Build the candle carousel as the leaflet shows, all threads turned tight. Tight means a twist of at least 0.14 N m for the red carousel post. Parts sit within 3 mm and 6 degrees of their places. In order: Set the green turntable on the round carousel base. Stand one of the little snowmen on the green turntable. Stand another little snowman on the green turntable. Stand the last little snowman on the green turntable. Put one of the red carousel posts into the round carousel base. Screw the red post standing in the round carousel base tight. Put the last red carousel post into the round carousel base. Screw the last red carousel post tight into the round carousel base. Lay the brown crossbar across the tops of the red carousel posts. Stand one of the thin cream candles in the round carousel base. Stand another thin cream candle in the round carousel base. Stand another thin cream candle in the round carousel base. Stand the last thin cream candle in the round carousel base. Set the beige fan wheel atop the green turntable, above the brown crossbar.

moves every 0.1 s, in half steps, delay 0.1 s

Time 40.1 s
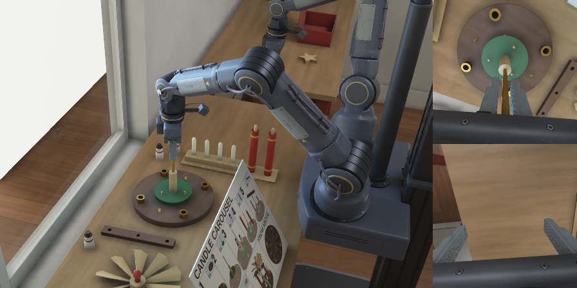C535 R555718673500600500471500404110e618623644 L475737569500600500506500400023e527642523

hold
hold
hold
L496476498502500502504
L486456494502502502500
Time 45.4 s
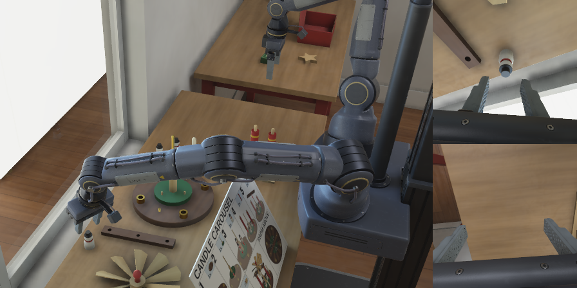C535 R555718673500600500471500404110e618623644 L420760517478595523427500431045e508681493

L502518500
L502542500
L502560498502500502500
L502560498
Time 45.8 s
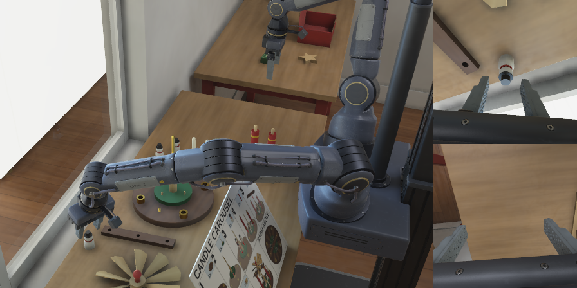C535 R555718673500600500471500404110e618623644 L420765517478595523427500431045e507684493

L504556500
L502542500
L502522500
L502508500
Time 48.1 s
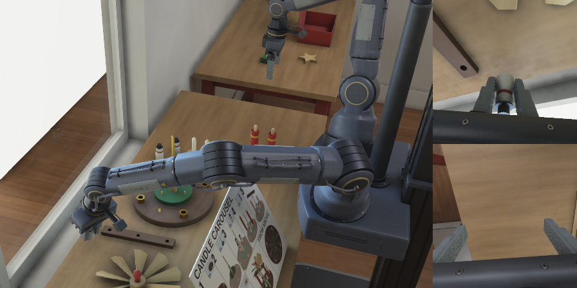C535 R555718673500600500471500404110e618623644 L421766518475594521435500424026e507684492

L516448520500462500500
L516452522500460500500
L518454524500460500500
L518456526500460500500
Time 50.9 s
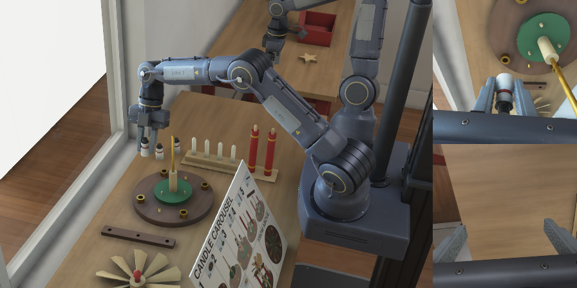C535 R555718673500600500471500404110e618623644 L455737573492594468596499473026e524657553

L532520519500462500500
L532526517500460500500e494522512
L532530513500460500500
L534536507500460500500
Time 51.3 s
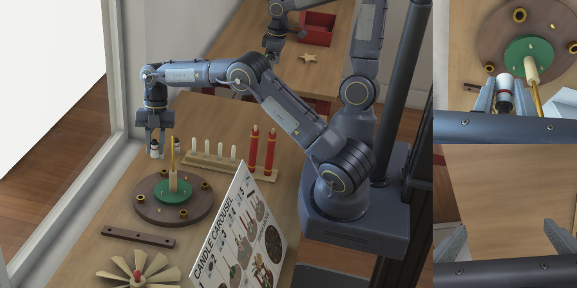C535 R555718673500600500471500404110e618623644 L461742577501594466600499501026e524661557

L534538505500462500500
L534542501500462500500
L534546499500462500500
L534546497500462500500
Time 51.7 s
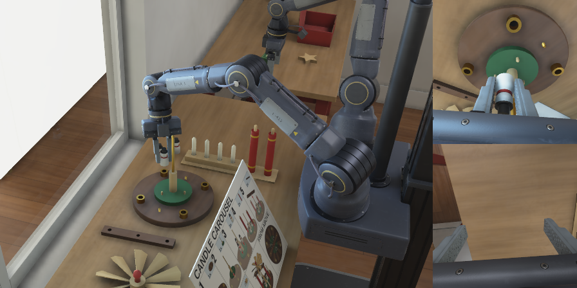C535 R555718673500600500471500404110e618623644 L468751578510594467596499529026e523664559

L530546498500464500500
L522544498500472500500
L512540498502480500500
L506524498
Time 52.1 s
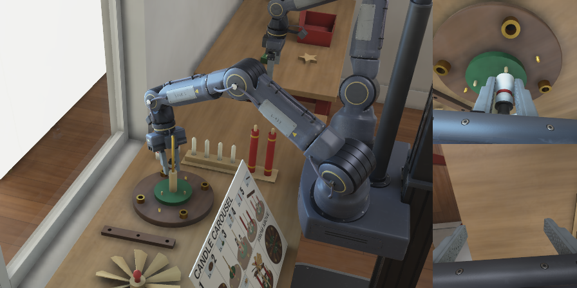C535 R555718673500600500471500404110e618623644 L473760579518594471587499550026e522667560

hold
L502498498500500502500
hold
hold
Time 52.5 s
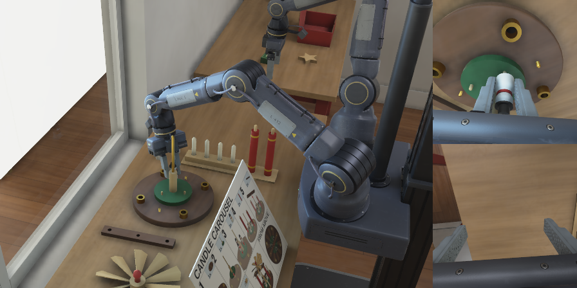C535 R555718673500600500471500404110e618623644 L474763578518594472585500553026e522668560

hold
hold
hold
L500500496
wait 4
L502500498
L502502498
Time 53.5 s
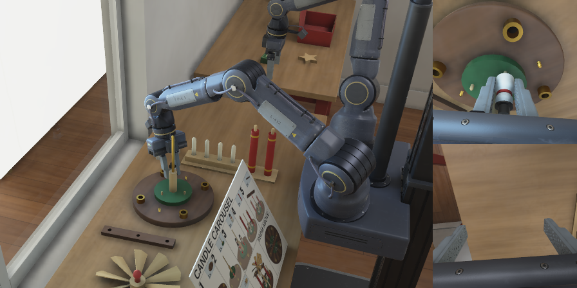C535 R555718673500600500471500404110e618623644 L474763578518594471585500553026e522668560

L502504500
L502504500
L502506498
L500508498
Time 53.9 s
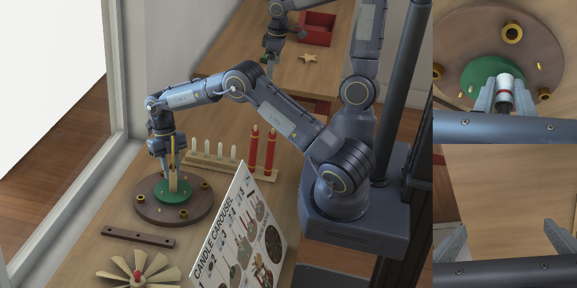C535 R555718673500600500471500404110e618623644 L474764578518594471585500553026e522669561

L500508498
L502508498
L502508498
L502506498
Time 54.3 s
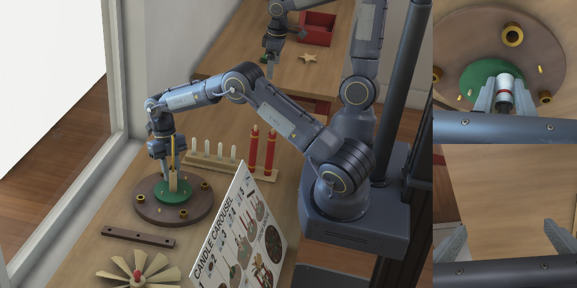C535 R555718673500600500471500404110e618623644 L474766578518594471585500553026e521670561

L500502498
L502502498
hold
hold
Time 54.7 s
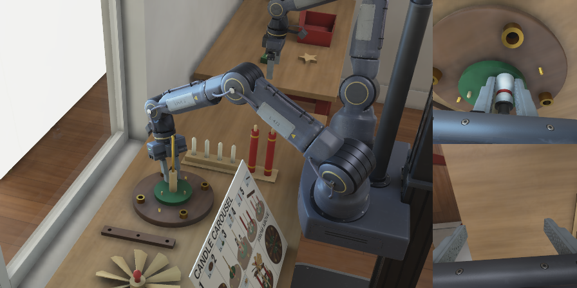C535 R555718673500600500471500404110e618623644 L474767578518594471585500553026e521670561

L500498498
hold
L500498498500500500518
L502498498
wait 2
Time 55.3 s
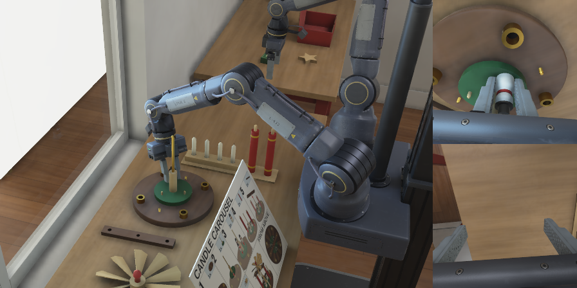C535 R555718673500600500471500404110e618623644 L474767578518594471585500553026e521671561

hold
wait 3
L500500498500500500460
L500500498500500500460
L502500498500500500460
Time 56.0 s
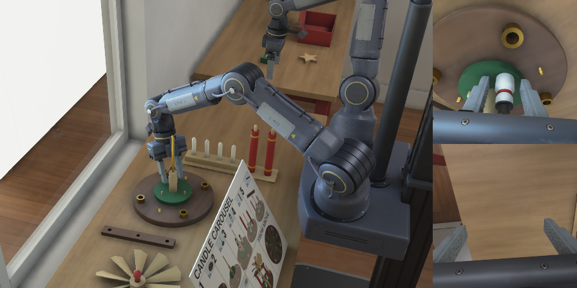C535 R555718673500600500471500404110e618623644 L474767578518594471585500553044e521671561

L502498498
hold
L502498498500500500472
hold
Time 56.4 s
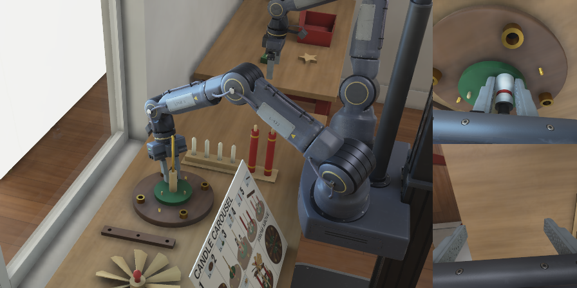C535 R555718673500600500471500404110e618623644 L474767578518594471585500553026e521671561

hold
L500498498500504500500
L500498498500510500500
L502498498502514500500
L502498498502514500500
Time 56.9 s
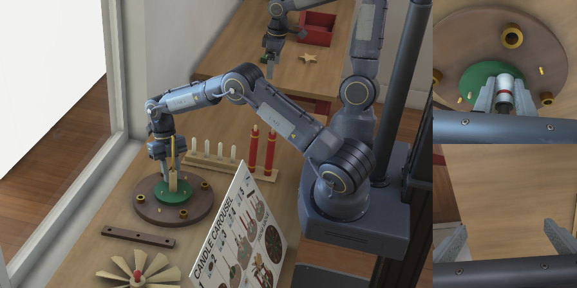C535 R555718673500600500471500404110e618623644 L474767578517594470587500550026e521671561

L502498498500510500500
hold
hold
hold
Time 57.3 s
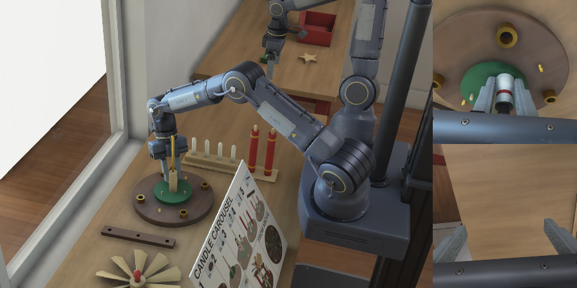C535 R555718673500600500471500404110e618623644 L474767578515594470590500544026e522670561

L500500498500500500518
hold
hold
L502498498
hold
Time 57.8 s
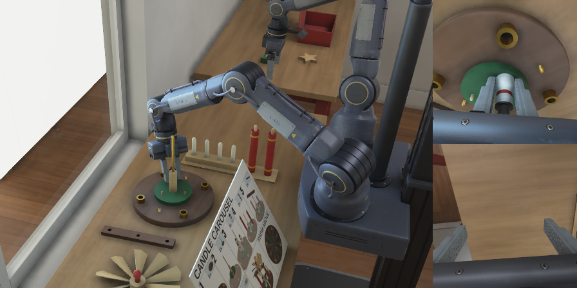C535 R555718673500600500471500404110e618623644 L474767578515594469590500543026e522670562

hold
hold
hold
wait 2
L502472498500504500500
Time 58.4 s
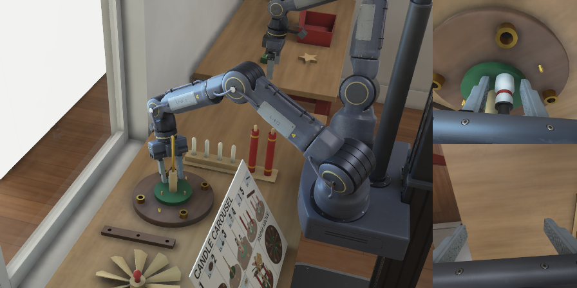C535 R555718673500600500471500404110e618623644 L474767578515594469590500544044e522670562

L500446498500508500500
L498432502502518500500
L496436504502530500500
L496442508500538500500
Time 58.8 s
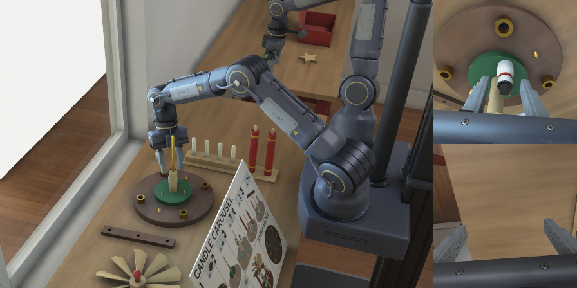C535 R555718673500600500471500404110e618623644 L473756579512594469594499535044e524665561

L496452512500540502500
L496460514500540500500
L494464516500540500500
L494472518500540500500
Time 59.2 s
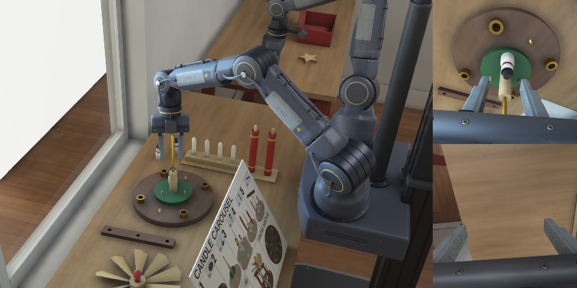C535 R555718673500600500471500404110e618623644 L472747582503594467600499507044e528658560

L494478522502540500500
L494486526502540500500
L492492528500540500500
L491498532500540502500
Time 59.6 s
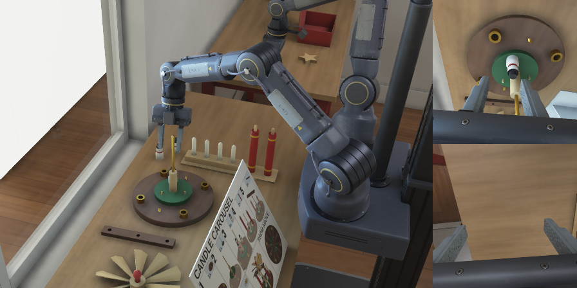C535 R555718673500600500471500404110e618623644 L470743587493594468597500478044e530656561

L491504534500540500500
L491510538502540500500
L489516540502540500500
L489520544502542500500
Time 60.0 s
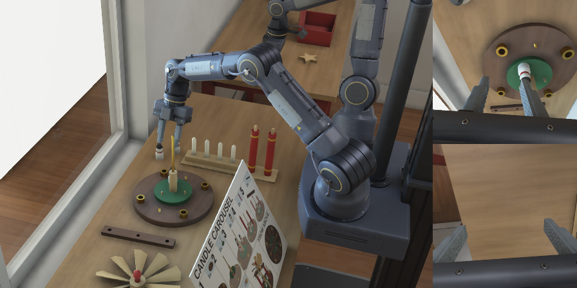C535 R555718673500600500471500404110e618623644 L468745595484594471587500451044e531657563

L489524544500540500500
L489524542500540500500
L487526544502540500500e488528508
L487524544502540500500e486530508
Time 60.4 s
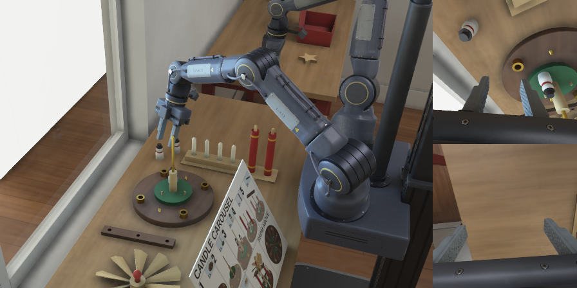C535 R555718673500600500471500404110e618623644 L466750604477595477569499427044e530662566

L485524544502540500500
L485524544500540500500
L485522544502538502500
L487522544502538500500
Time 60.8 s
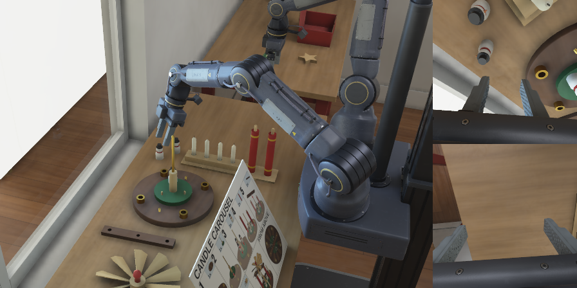C535 R555718673500600500471500404110e618623644 L462755614472595485545499411044e528668568

L487518538502534500500
L492514526500524500500
L496508516500516502500
L498504506500508500500
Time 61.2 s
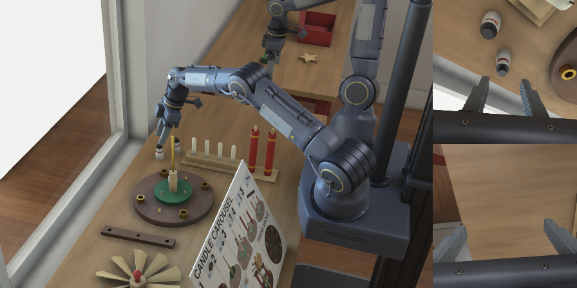C535 R555718673500600500471500404110e618623644 L460759621469595491525499403044e526675570

hold
L500498498
hold
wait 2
L502520498502496502500
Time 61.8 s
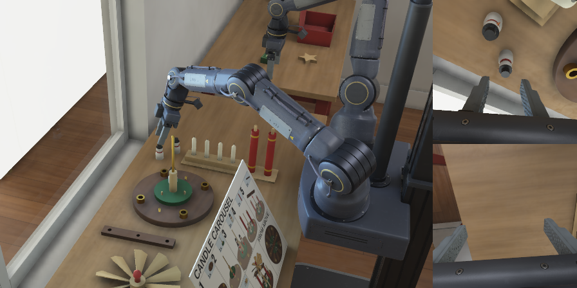C535 R555718673500600500471500404110e618623644 L460759622469595492523500403044e526676571

L502542498502492502500
L502560496
L500560496
L500554498
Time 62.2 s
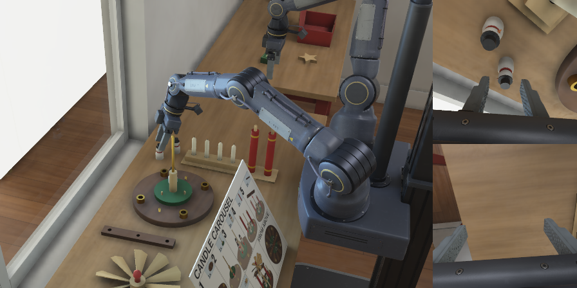C535 R555718673500600500471500404110e618623644 L460767622469595492526500404044e525681572

L502542498
L502524498
hold
hold
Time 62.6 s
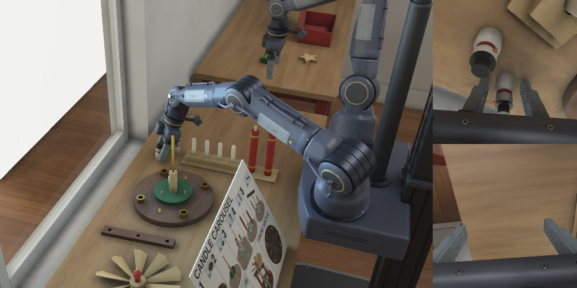C535 R555718673500600500471500404110e618623644 L460776622469595492526500404044e525687573

hold
L502498498500500500460
L502498498500500500460
L502498498500500500460
hold
L500498498500500500466
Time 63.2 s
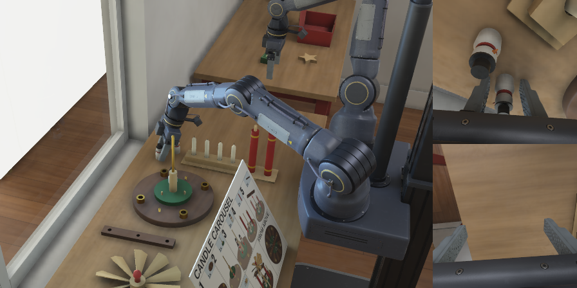C535 R555718673500600500471500404110e618623644 L460776622469595492526500404035e525687573

hold
hold
hold
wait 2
L500472496500504500500
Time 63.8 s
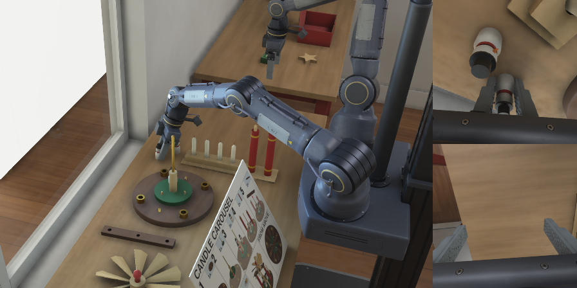C535 R555718673500600500471500404110e618623644 L460776622469595492526500404026e525687573

L500444492500510500500
L498430486502522500500
L496440480500532500500
L492446478500538500500
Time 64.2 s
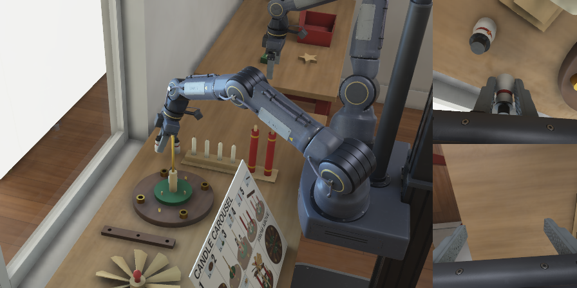C535 R555718673500600500471500404110e618623644 L459766620468595496516501401026e525679570

L494448478500540500500
L496450478500540500500
L496450478500540500500
L494452476500540500500
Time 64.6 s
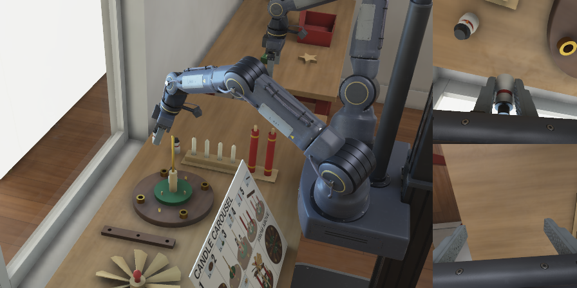C535 R555718673500600500471500404110e618623644 L458756616468595504487500401026e523667561

L494452476500540500500
L494456476500540500500
L494458476500540500500e483482442
L494462474500540500500
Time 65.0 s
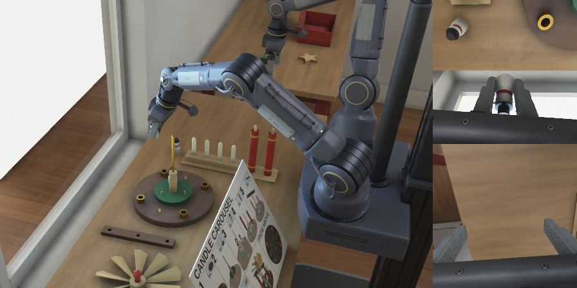C535 R555718673500600500471500404110e618623644 L456747612470595513459500409026e521660551

L493464470502540500500
L495470470502540500500
L493474468500542500500
L493480466500540500500
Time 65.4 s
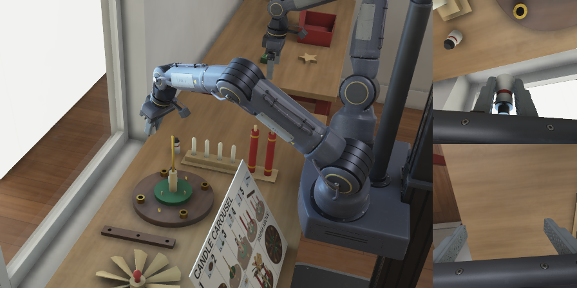C535 R555718673500600500471500404110e618623644 L455740606475594522435500424026e518657538

L491484464500540500500
L491488464500540500500
L491492462500540500500
L491496460500540500500
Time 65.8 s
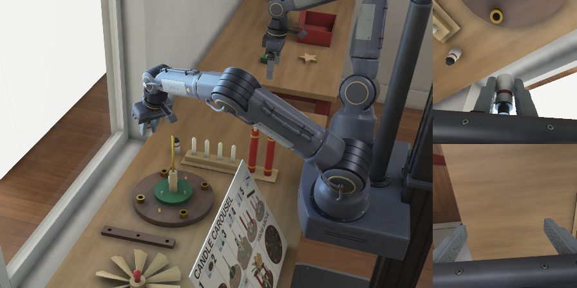C535 R555718673500600500471500404110e618623644 L453737599483594528416500446026e515658529

L491500458500540500500
L495506458500540500500
L497512458500540500500
L501516458500540500500
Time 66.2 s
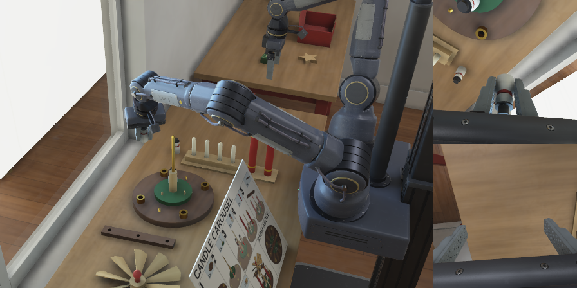C535 R555718673500600500471500404110e618623644 L451738590491594532404500473026e512662521

L503518460500540500500
L507518460500540500500
L509522460500540500500
L513522462500540500500
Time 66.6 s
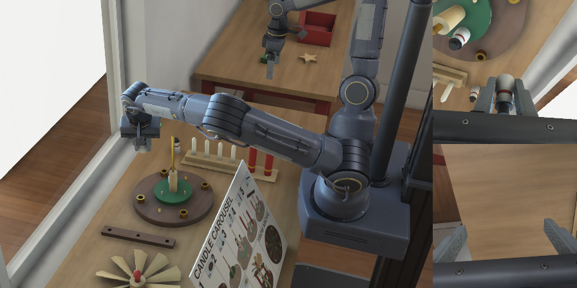C535 R555718673500600500471500404110e618623644 L451742582501594533400501502026e509667514

L517524462500540500500
L521524462500540500500
L525526464500540500500
L529526466500542500500
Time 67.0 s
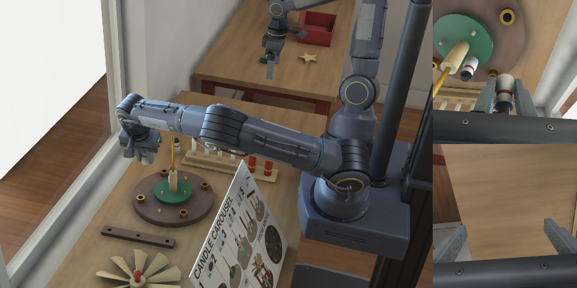C535 R555718673500600500471500404110e618623644 L455747575510594531405501530026e508671509

L531528467500540500500
L533530467500540500500
L535530469500540500500e496522476
L534528471500540500500e498520478
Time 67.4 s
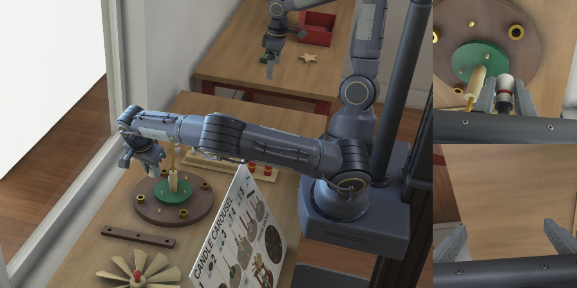C535 R555718673500600500471500404110e618623644 L461754568519594527418501557026e507674505

L530530471500536500500
L522534478500528500500
L514534488500520500500
L506522496500510500500
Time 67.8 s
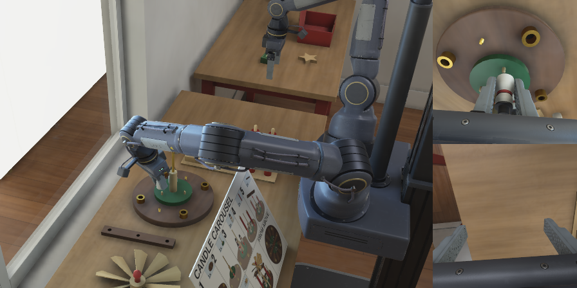C535 R555718673500600500471500404110e618623644 L466761563525594522433500575026e507678501

hold
hold
L502498498
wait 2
L502498500
L502500500
L502502502
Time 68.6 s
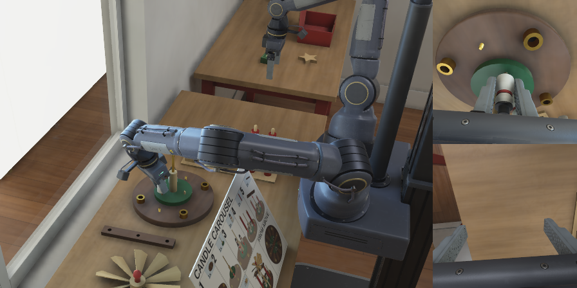C535 R555718673500600500471500404110e618623644 L466763562526594521435501576026e506679501

L502504502
L502504500
L502506500
L502508498
